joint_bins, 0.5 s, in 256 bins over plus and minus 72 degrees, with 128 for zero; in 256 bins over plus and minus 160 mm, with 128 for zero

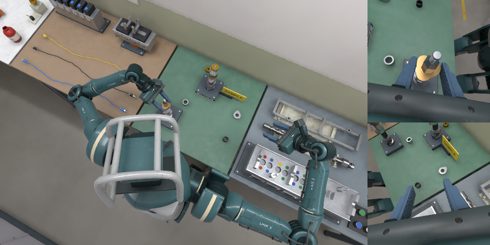R joints 139 91 -117 108 -50 81 -47, 386 -329 286, 24 65 -72, 94 -34 1, 52. L joints 42 58 -32 130 -72 81 -37, 321 126 178, -10 -69 -72, -99 14 1, 42. Torso joints 394. Base. Camera 35 -111 1162, 24 12 -96, 45 -89 0

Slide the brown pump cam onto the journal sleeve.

128 128 128 128 128 128 128 119 125 128 126 128 125 127 126 81 128 128 128 128
